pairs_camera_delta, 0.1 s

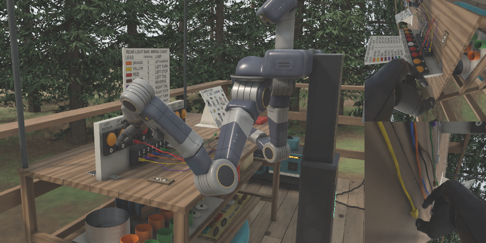R 294 128 1998, 53 50 68, -74 -13 66, 12, tips 15 28 124, 15 67 125, 6 43 74, -10 40 66, -21 39 59. L -178 58 1056, -63 62 46, -47 18 -87, 13, tips 15 -27 124, 15 -67 126, 6 -44 74, -10 -41 66, -21 -39 59. Base. Camera 556, 0 -98 -20

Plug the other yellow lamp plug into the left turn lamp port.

R: position x=-1 y=+15 z=+3 rotation rx=+1.1 ry=+0.0 rz=-0.5 grip=-4 thumb thumb_x=+0 thumb_y=+3 thumb_z=+0 index index_x=+0 index_y=-3 index_z=+0 middle middle_x=+0 middle_y=+0 middle_z=+0 ring ring_x=+0 ring_y=+0 ring_z=+0 little little_x=+0 little_y=+0 little_z=+0 | L: position x=+0 y=+0 z=+0 grip=-1 thumb thumb_x=+0 thumb_y=+0 thumb_z=-1 index index_x=+0 index_y=+0 index_z=+0 middle middle_x=+0 middle_y=+0 middle_z=+0 ring ring_x=+0 ring_y=+0 ring_z=-1 little little_x=+1 little_y=+1 little_z=-1 | base forward=+0 left=+0 turn_left=+0.0
